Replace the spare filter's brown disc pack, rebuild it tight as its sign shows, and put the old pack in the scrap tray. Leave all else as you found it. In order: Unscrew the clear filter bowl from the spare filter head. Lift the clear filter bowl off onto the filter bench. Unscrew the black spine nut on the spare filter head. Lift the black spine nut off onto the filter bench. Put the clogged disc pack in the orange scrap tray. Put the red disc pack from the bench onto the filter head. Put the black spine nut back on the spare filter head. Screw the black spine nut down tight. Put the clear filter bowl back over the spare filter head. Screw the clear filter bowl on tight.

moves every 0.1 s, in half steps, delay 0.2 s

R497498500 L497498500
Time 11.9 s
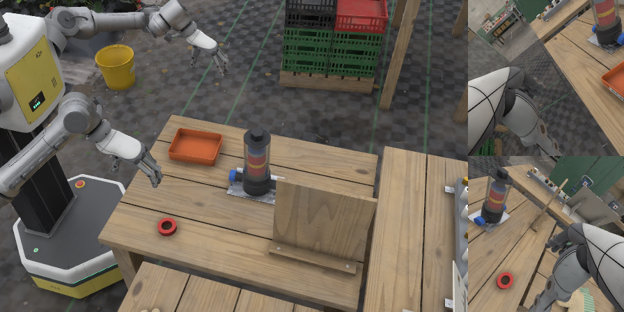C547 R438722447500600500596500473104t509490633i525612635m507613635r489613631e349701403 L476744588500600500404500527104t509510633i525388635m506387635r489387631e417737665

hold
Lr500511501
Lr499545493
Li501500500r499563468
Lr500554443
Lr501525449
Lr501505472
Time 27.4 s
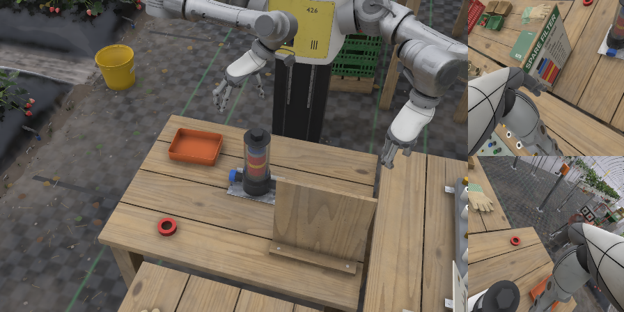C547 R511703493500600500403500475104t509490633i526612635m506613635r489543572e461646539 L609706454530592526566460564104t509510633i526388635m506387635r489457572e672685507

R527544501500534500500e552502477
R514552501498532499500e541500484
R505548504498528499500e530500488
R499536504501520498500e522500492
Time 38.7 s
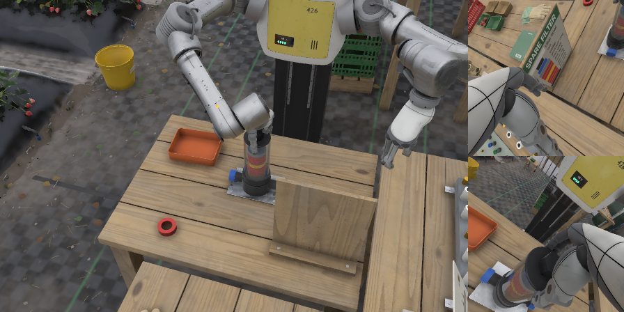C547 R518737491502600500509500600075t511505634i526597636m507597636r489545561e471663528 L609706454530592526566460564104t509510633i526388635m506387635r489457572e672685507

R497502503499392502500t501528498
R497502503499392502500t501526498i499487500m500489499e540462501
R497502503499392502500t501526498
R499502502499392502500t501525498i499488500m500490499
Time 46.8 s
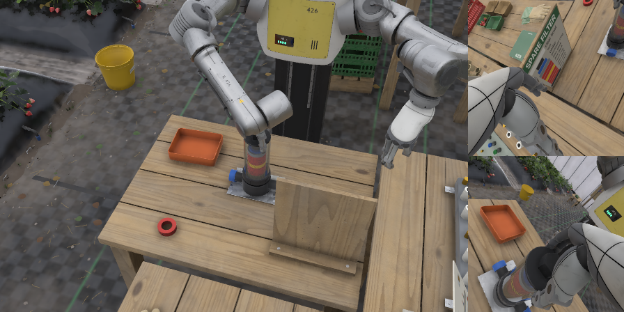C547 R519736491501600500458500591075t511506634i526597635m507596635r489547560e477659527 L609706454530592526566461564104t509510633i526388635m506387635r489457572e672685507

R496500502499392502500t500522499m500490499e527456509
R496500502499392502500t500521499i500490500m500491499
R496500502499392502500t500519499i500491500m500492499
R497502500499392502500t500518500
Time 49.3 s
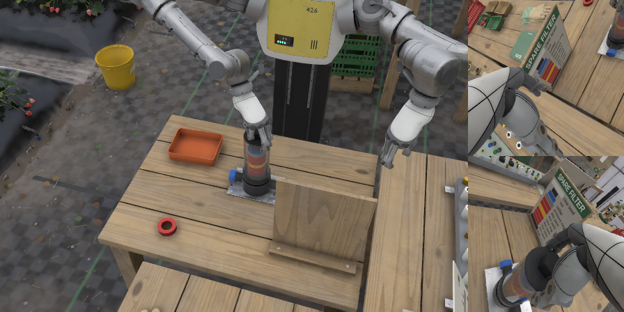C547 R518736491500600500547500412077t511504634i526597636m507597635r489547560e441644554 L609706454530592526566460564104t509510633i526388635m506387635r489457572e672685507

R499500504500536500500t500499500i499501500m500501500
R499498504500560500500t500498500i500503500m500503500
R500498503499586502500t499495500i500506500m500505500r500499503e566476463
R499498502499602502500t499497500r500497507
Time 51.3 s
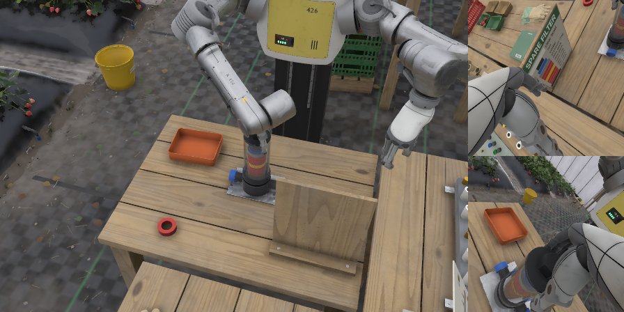C547 R519736491499600500495500600086t510499633i525602636m507602635r489544571e473660528 L609706454530592526566461564104t509510633i526388635m506387635r489457572e672685507

R497498503500610497500
R497498503497610497500
R496498505497610497500
R496498505498610496500
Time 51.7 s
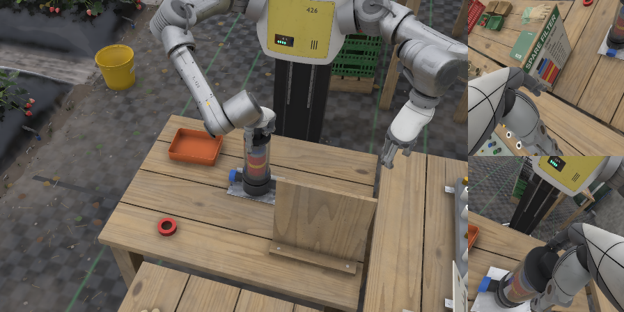C547 R518736491498600500570501571086t510499633i525602636m507602635r489544571e456660536 L609706454530592526566461564104t509510633i526388635m506387635r489457572e672685507

R497498503498608496500e435468561
R499498502497606497500
R499498504497596497500
R499496504497582497500
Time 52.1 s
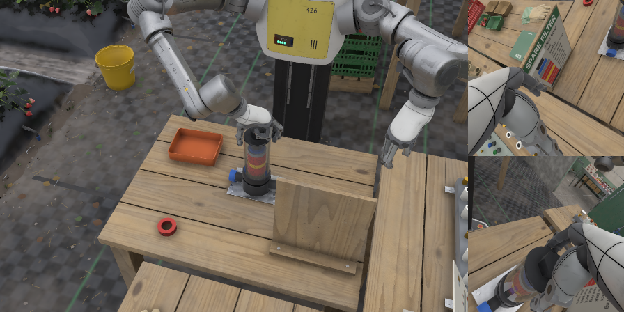C547 R518736491499600501600501497086t510499633i525602636m507602635r489544571e442652549 L609706454530592526565460564104t509510633i526388635m506387635r489457572e672686507

R497496503497562497500
R499496502497542500500
R499498502497520500500
hold
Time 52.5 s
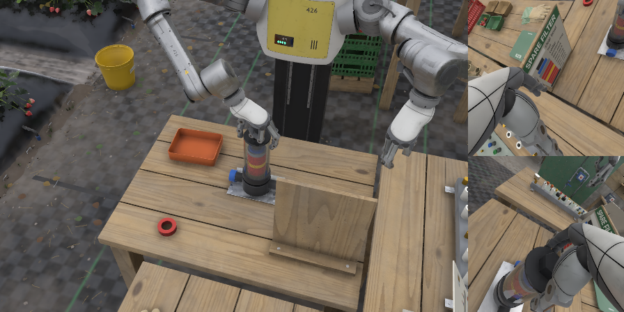C547 R518736491500600500586500450086t510499633i525602636m507602635r489544571e443641554 L609706454530592526566460564104t509510633i526388635m506387635r489457572e672686507

R497500503500500500500
hold
R499498504t500503500i500499500m500498500
Rt501506500i500495500m500495500
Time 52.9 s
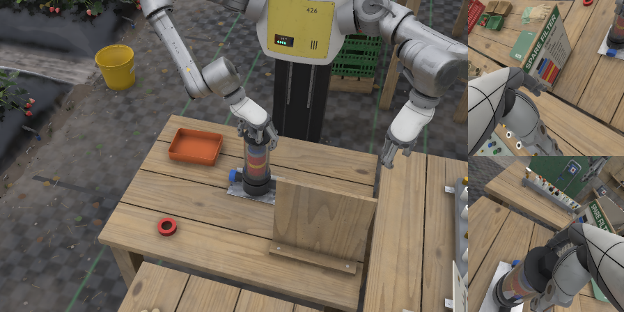C547 R518736491500600500585500448086t510499633i525602636m507602635r489544571e444640555 L609706454530592526566460564104t509510633i526388635m506387635r489457572e672686507

Rt501509501i500492500m500492500
R499498504500498500500t501506500i500490500m500495500
R499498504500496500500t500502500i500501500m499500500
R499500504500490500500t501520499i499493500m499492499r500500499
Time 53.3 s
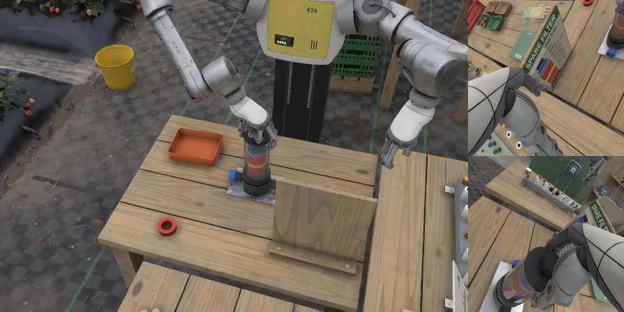C547 R518736491500600500586500448077t511504634i526597635m507597636r489544571e444640555 L609706454530592526566461564104t509510633i526388635m506387635r489457572e672686507

R497498503500480500500t503538495i499484500m500483497r500500497
R499498502500460500500t504550490i499475499m500476496
R500498503500438500500t504548490r500500497
R500498503500416500500t504550489i498474498m500474495r500500497
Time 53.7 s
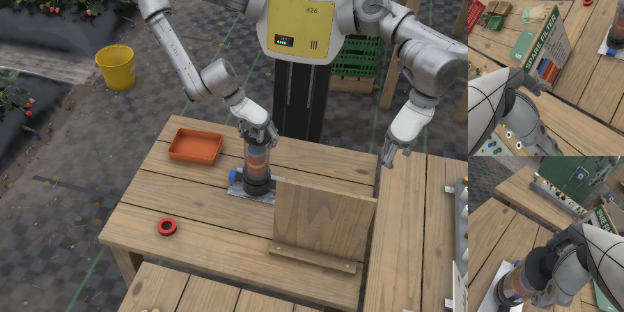C547 R518736492499600500593501464074t511507634i526597635m506597635r489544568e441645553 L609706454530592526566461564104t509510633i526388635m506387635r489457572e672686507

R500500503500400500500t504548489i497475498m500475495r500500497
R500500503501394498500t503544491i497477498m500477496r500501497
R500500503502392501500t502539494i497480499m500480497r500501497
R500500503502392501500t502534495i498483499m501483497r500501497
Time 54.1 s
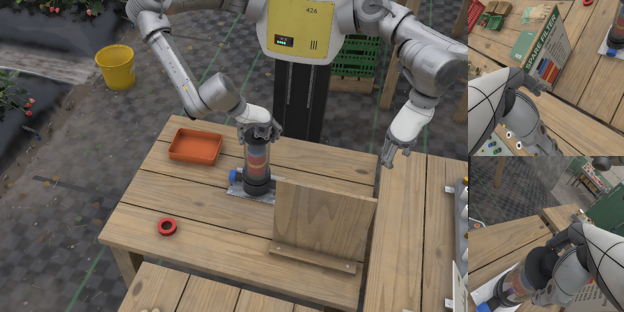C547 R518736491500600499594500534074t511507634i526597636m506597635r489544565e445658543 L609706454530592526566461564104t509510633i526388635m506387635r489457572e672686507

R499500504502392501500t501530497i498485500m501485498r500501497e592520440
R499500504502392501500t501527497i498486499
R499500504500392503500t501526498i498487500m501486499r500501498
R499500504500392503500t501530497i498485500m501484498r500501499e586494469
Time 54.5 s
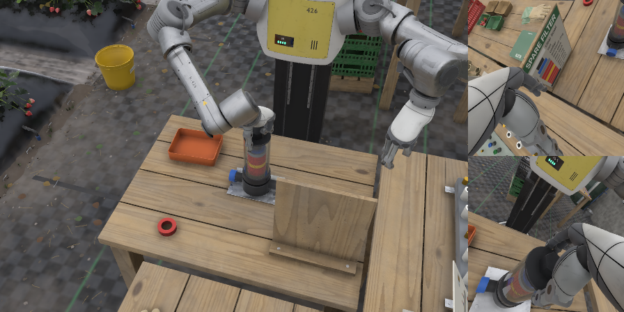C547 R518736491501600500538500592074t511506634i526597635m507597635r489546561e463662531 L609706454530592526566460564104t509510633i526388635m506387635r489457572e672685507

R497500503500392503500t502537495i498482500m500482498
R497500503500390503500t502540494i498480499m500480497
R497500503500390503500t502542493i498479499e553468494
R497500503499392502500t502543492m500479496
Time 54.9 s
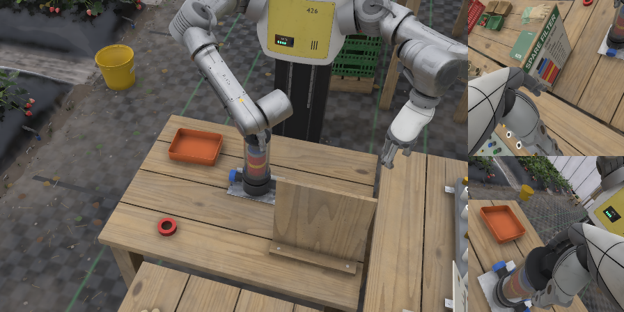C547 R518736492501600500458500591074t511506634i526596636m506596635r489546560e477659527 L609706454530592526566461564104t509510633i526388635m506387635r489457572e672686507

R497502503499392502500t502543493
R497500503499392502500t502542493m501480497
R496500502499392502500t502541493i497480499e498456519
R497502500499392502500t502540493i497481499m501481497
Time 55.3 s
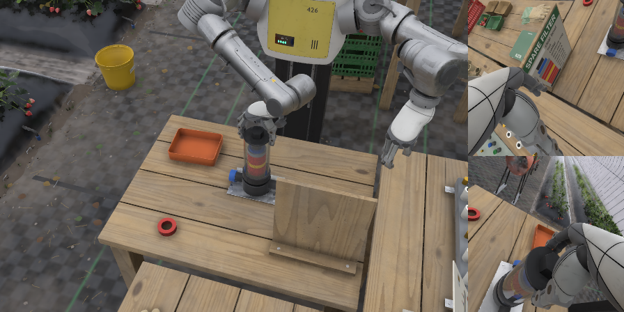C547 R518736492501600500405501530074t511506634i526596636m506596635r489546560e481649529 L609706454530592526566461564104t509510633i526388635m506387635r489457572e672685507

R499502502499392502500t502540494
R499502502500392500500t502539494
R497502500500394500500t501538494i498482499m500482497
R499502502500392500500t501538494e430484539
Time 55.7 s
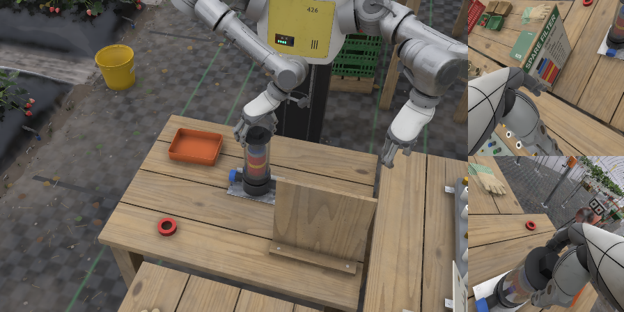C547 R518736492500600500414500450074t511506634i526596636m507596635r489546560e473641536 L609705454530592526566461564104t509510633i526388635m506387635r489457572e672685507

R499502502500392500500t501538494
R497502503498392499500t501537495
R497502503498394499500t501537495i498483500m501483498e411516549
R497502503500406497500t501536495
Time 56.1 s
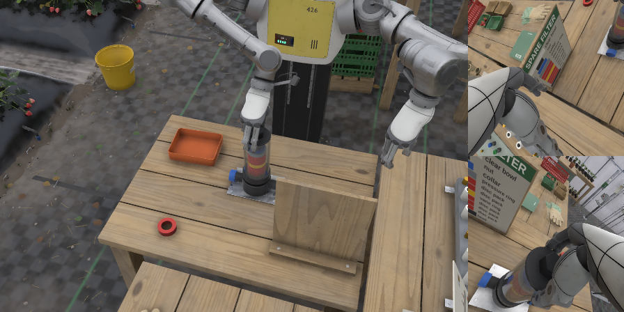C547 R518735492499600500479500402074t511506634i526596635m506596635r489546560e455639546 L609706454530592526566461564104t509510633i526388635m506387635r489457572e672685507

R497502503500420497500t501536495i498483499
R499498502500440497500t501537494
R499492502500458497500t501538494i498481499m501481497
R499490502500480497500t501538494i497482499
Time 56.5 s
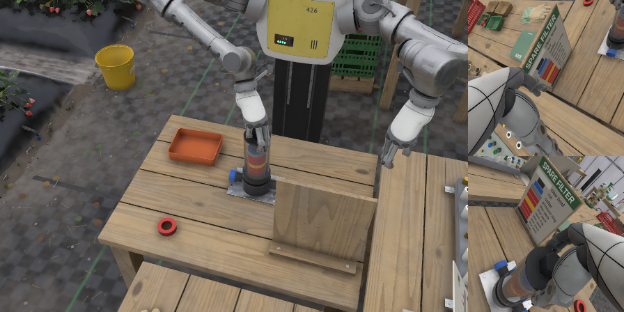C547 R518735492498600500539500408074t511506634i526596635m507596635r489546560e443643553 L609706454530592526566461564104t509510633i526388635m506387635r489457572e672685507

Rt501537494m500482497
R500496503501500498500t501536495
Rt501536495i497483499
Rt501535495m501483497
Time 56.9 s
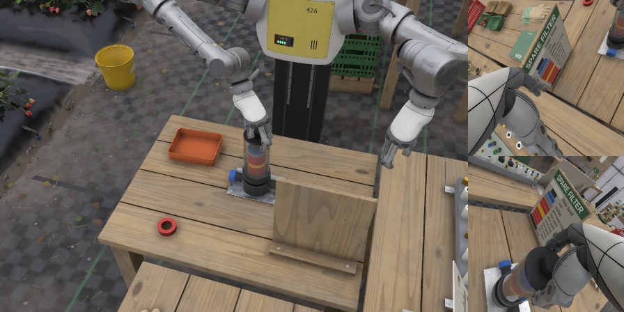C547 R518734492499600500548500412074t511506634i526596635m507596635r489546560e441644555 L609706454530592526566461564104t509510633i526388635m506387635r489457572e672685507

R499492504500502497500t501535495
R499468504498508499500t501535495e505480509
R499440504500518500500t501535496m500483498e513460516
R500414503500524500500t501534496e514452524
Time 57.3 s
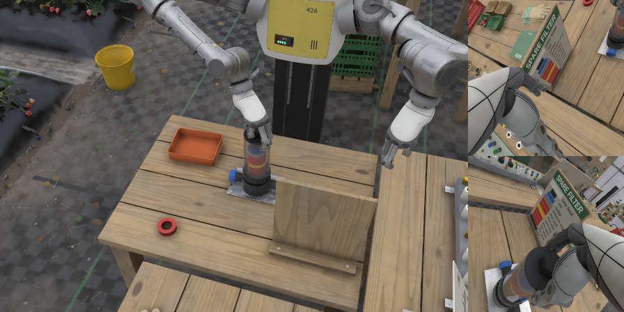C547 R518732491500600500546500411074t511506634i526596635m507596635r489546560e441642556 L609706453530592526566460564104t509510633i526388635m506387635r489457572e672685507

R500400503500528500500t501534496e516448528
R500394503500530500500t501535495e519448528
R499394502500532500500t501536495e521448528
R495398496500532500500t501536495e524452524
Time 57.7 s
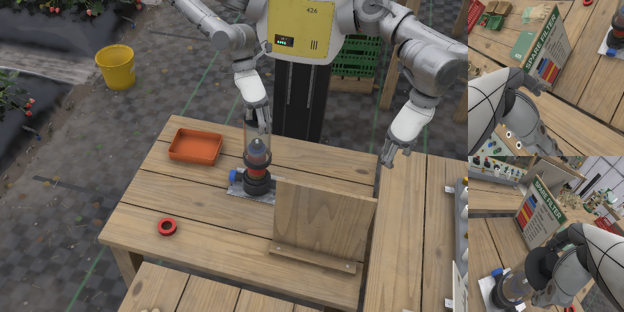C547 R518712492500600500526500403074t511506634i526596635m507596635r489546560e444630563 L609705454530592526566461564104t509510633i526388635m506387635r489457572e672685507

R492406488500532500500t501536495e527460517
R483430463499534502500t501536495
R472456436499534502500t501536495
R461478417500532500500t501536495
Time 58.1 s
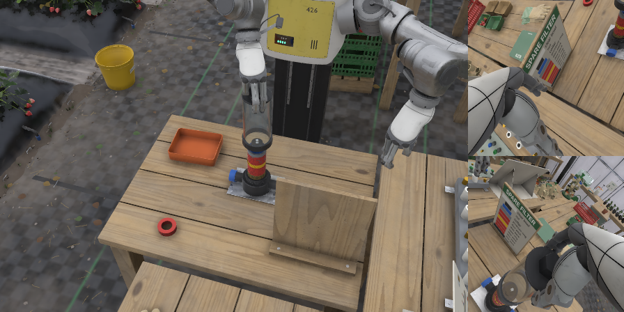C547 R517692487500600500501500400074t511506634i526596635m507596635r489546560e450621567 L609705454530592526566461564104t509510633i526388635m506387635r489457572e672685507

R458494409500530500500t501536495e535514454
R458504409499532502500t501536495e540516450
R460514416497534500500t501536495e543522447
R467532432497534500500t501536495
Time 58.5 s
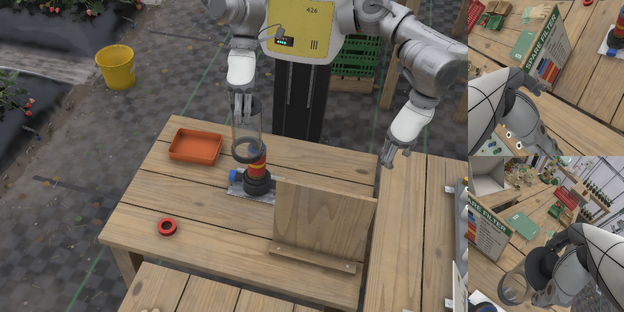C547 R508690468500600501476501403074t511506634i526596635m507596635r489546560e457623558 L609706453530592526566460564104t509510633i526388635m506387635r489457572e672685507

R475554449496534502500t501536495
R484578469497534503500t501536495
R491594485499532502500t500536495
R497604497499532502500t500536495
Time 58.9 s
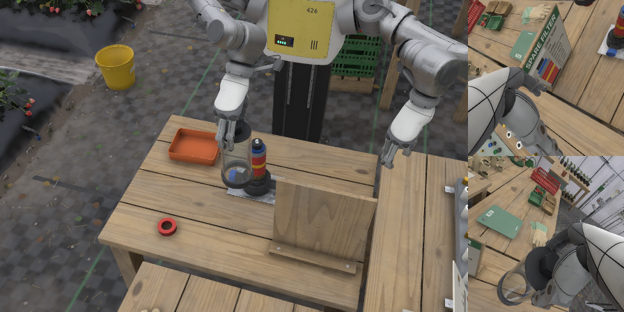C547 R503702455500600501452501412074t511506634i526596635m507596635r489546560e466628548 L609706454530592526566461564104t509510633i526388635m506387635r489457572e672685507

R497602503497530500500t500536495m501483497
R499602504499530502500t500536495e541544456
R499600504500530500500t500536495e545550454
R499598504500530500500t500536495
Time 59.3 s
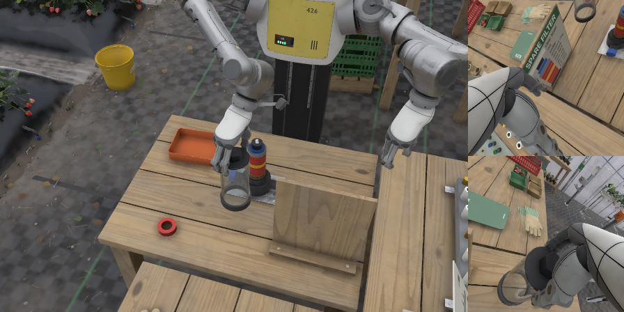C547 R502725454500600500432500426074t511506634i526596635m508596635r489546560e473636538 L609706454530592526566460564104t509510633i526388635m506387635r489457572e672685507

R497592503499528502500t500536495
R497574503499522502500t500536495
R499552504500516500500t501536495
R499534504t501536495
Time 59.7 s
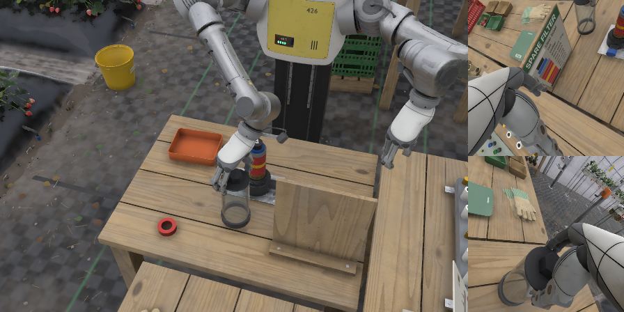C547 R502745454499600500419500442074t511506634i526596635m508596635r489546560e481648530 L609706453530592526566460564104t509510633i526388635m506387635r489457572e672685507

R499522504t501536495
R497508503t501536495
Rt501536495
R499498504t501536495
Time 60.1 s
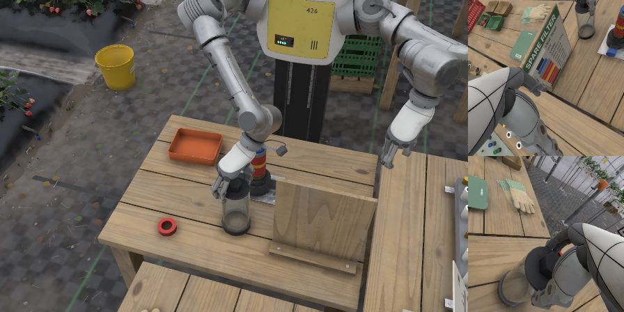C547 R502751455500600500417500445074t511506634i526596635m508596635r489546560e482652528 L609706454530592526566461564104t509510633i526388635m506387635r489457572e672685507

Rt501536495
Rt500527498i498487500m500487499
Rt500509500i499496500m500496500
Rt500499500i500501500m500501500
hold
Ri500501500m500501500
Rt500499500i500501500
R499494502498502499500t500498500i500503500m500503500
R499472502498510499500t499493500i499506500m500507500r500499503
R499446504500518500500t499495500r500499506
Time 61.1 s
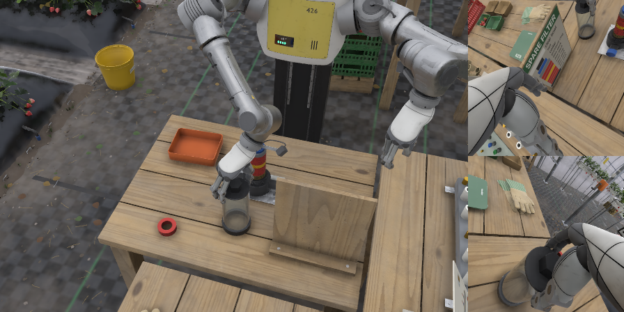C547 R502751455500600500417500445080t511503633i527599635m507599635r489546560e482652528 L609706454530592526566461564104t509510633i526388635m506387635r489457572e672686507

R499424504500526500500t500498500i499502500m500503500r500499506
R501414508500532500500i500499500m500499500r500499506
R508424525500534500500r500499505
R517444542500534500500t500501500r500498504
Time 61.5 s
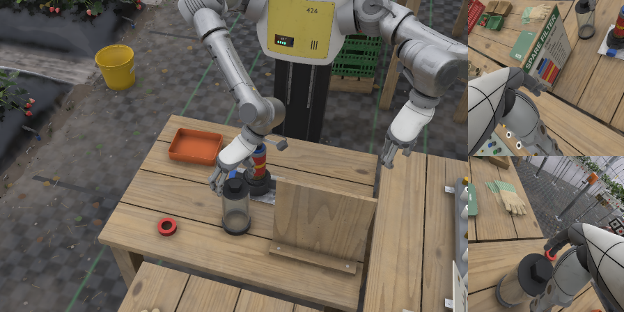C547 R502738455500600500409500459090t510498633i525604635m507605635r489545566e483645531 L609706454530592526566460564104t509510633i526388635m506387635r489457572e672685507

R525466564502532501500e524472509
R533486580502532501500e524474509
R535494590502534501500
R536498593503534500500
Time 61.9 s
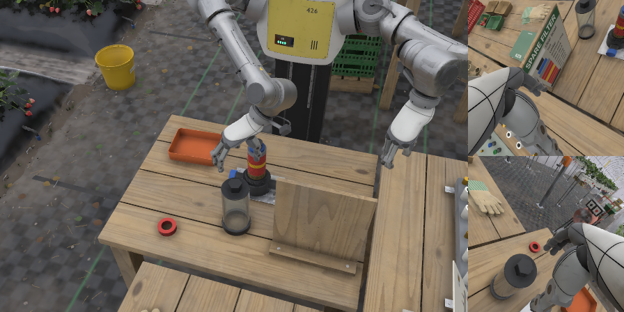C547 R507728465500600499401500483088t510499634i526603635m507604636r489543571e487637534 L609706454530592526566460564104t509510633i526388635m506387635r489457572e672685507

R535500590503534500500
R533508583501534498500
R525530564501534498500
R515550543503532500500e520534478
